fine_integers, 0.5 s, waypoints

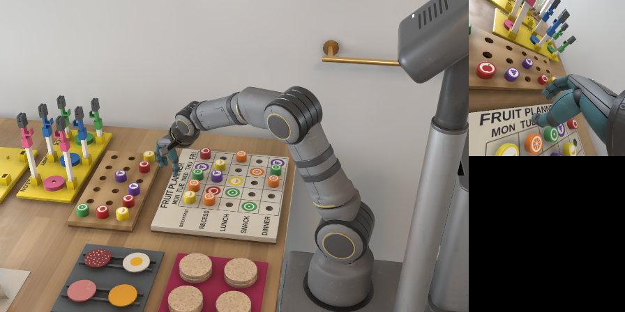R 497 -269 86, 0 0 -100, 72 -70 0, 41, tips 13 13 105, 20 66 105, 6 66 105. Base. Camera 119 970 984, 14 -82 -56, -99 -16 -1
49659,-26877,8617,-28925,-12232,32,4072,1268,1253,10457,2040,6584,10509,575,6586,10527,0,0,0

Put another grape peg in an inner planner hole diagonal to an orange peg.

58329,-23428,6835,-28955,-12265,-46,4091,1283,1206,10456,2038,6602,10510,571,6507,10520,2,10,-1
